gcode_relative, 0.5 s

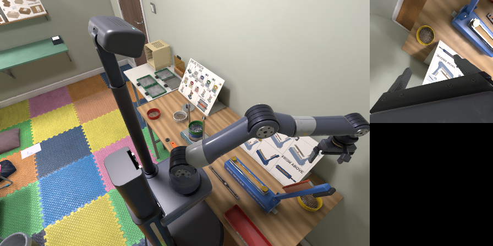R 582 -333 291, 0 0 -100, -80 60 0, 110. Base. Camera -146 -415 1051, 34 60 -72, 83 -55 -6

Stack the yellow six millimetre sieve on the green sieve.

G91 G1 X-12.7 Y-30.8 Z-78.8 A0.0 B-0.1 C-5.8 S110.0
